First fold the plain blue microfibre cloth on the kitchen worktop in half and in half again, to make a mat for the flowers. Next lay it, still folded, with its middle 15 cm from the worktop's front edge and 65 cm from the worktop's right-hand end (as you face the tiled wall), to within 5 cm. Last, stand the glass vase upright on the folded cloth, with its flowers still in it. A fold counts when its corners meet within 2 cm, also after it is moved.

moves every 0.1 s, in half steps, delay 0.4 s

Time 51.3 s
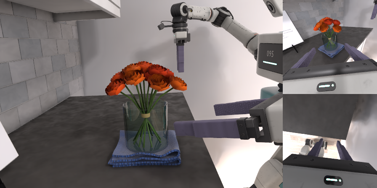C513 R545535513500600500508500600060e604474559 L528536356433526570572501569128e647529312

hold
L498502500
hold
hold
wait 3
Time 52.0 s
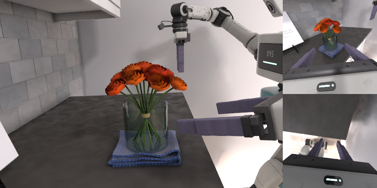C513 R545535513500600500508500600060e604474559 L528536356433526570572501569128e648529313

hold
hold
hold
hold
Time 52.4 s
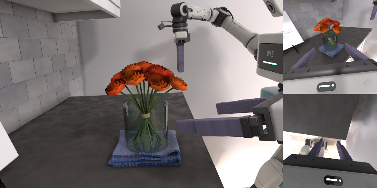C513 R545535513500600500508500600060e604474559 L528536356433526570572501569128e647529312

hold
hold
hold
hold
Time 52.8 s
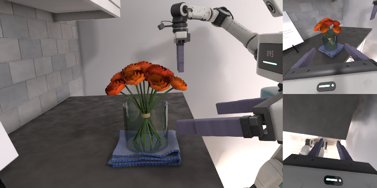C513 R545535513500600500508500600060e604474559 L528536356433526570572501569128e647529312

done
